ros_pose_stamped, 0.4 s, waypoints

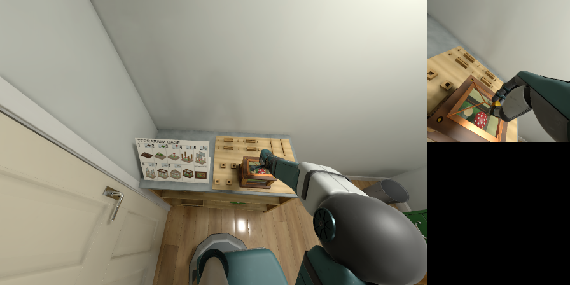R 233 559 1052, 4 0 -100, 27 96 1, 11, tips 15 32 125, 21 57 126, 3 58 126. Base. Head 85 56. Camera -54 244 1756, 5 56 -83, 100 -9 0
pose: {position: {x: 0.2331, y: 0.5590, z: 1.0525}, orientation: {x: 0.135, y: 0.991, z: 0.004, w: 0.021}}
gripper: {position: 0.0106}
thumb: {thumb_x: 0.0153, thumb_y: 0.0321, thumb_z: 0.1246}
index: {index_x: 0.0209, index_y: 0.0569, index_z: 0.1257}
middle: {middle_x: 0.0033, middle_y: 0.0584, middle_z: 0.1255}
base: {forward: 0.0000, left: 0.0000, turn_left: 0.000}
head: {pan: 1.484, tilt: 0.977}

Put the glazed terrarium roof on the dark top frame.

pose: {position: {x: 0.2336, y: 0.5589, z: 1.0518}, orientation: {x: 0.136, y: 0.990, z: 0.004, w: 0.022}}
gripper: {position: 0.0343}
thumb: {thumb_x: 0.0153, thumb_y: 0.0218, thumb_z: 0.1240}
index: {index_x: 0.0208, index_y: 0.0713, index_z: 0.1255}
middle: {middle_x: 0.0039, middle_y: 0.0704, middle_z: 0.1249}
base: {forward: 0.0002, left: 0.0000, turn_left: -0.001}
